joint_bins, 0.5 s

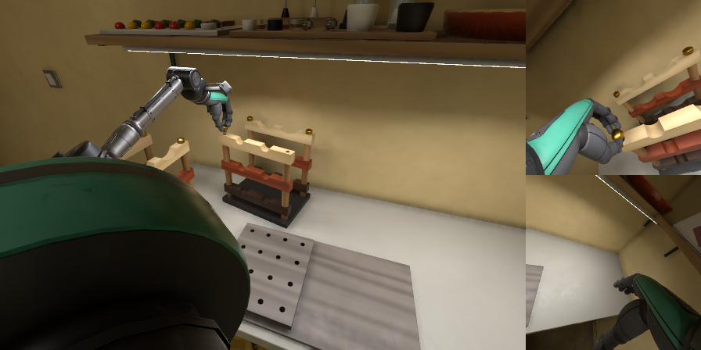R joints 73 28 -42 112 48 -116 54, 464 -92 423, 0 0 -100, 100 0 0, 96, tips 15 -12 123, 21 106 124, 4 106 125, -13 107 122, -28 104 102. L joints -18 73 47 69 65 -60 0, 382 775 312, 15 11 -98, -81 -55 -19, 14, tips 15 -31 123, 24 -61 125, 6 -60 125, -10 -42 56, -22 -42 51. Torso joints 387. Base. Head 56 33. Camera 57 74 616, 47 69 -55, 82 -57 -1

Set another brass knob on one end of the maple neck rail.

128 128 128 128 128 128 128 255 128 128 128 128 128 128 128 128 128 128 128 128 128 128 128 133 149 104 105 151 126 125 1 128 128 128 128 129 128 128 128 128 128 127 127 128 128 128 128 128 128 128 128 128
